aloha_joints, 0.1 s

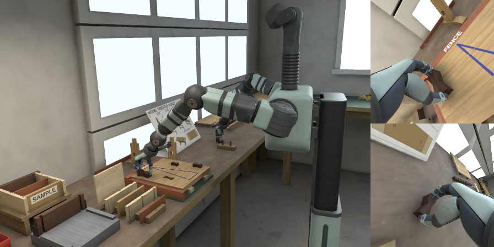R joints 114 48 6 76 27 9 0, 498 -584 25, 0 0 -100, 54 -84 0, 44, tips 13 12 104, 21 69 105, 6 69 105, -9 34 50. L joints 110 6 23 72 15 -1 -21, 658 122 72, 0 1 -100, -98 18 0, 52, tips 13 -8 104, 21 -73 106, 5 -72 106, -9 -36 46. Torso joints 799. Base. Camera -16 1293 642, 36 -90 -25, -93 -36 -4
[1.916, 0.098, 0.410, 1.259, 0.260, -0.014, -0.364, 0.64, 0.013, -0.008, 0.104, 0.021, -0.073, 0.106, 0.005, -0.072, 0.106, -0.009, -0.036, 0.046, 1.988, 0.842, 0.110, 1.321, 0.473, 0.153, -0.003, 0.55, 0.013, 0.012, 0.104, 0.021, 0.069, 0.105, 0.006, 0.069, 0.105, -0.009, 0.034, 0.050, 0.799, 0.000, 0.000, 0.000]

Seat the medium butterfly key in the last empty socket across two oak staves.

[1.914, 0.072, 0.401, 1.253, 0.285, -0.006, -0.364, 0.46, 0.015, -0.041, 0.097, 0.019, -0.057, 0.105, 0.005, -0.056, 0.102, -0.009, -0.036, 0.047, 1.987, 0.840, 0.111, 1.321, 0.474, 0.155, -0.001, 0.36, 0.016, 0.044, 0.095, 0.019, 0.051, 0.102, 0.005, 0.054, 0.101, -0.009, 0.035, 0.049, 0.799, 0.000, 0.000, 0.001]
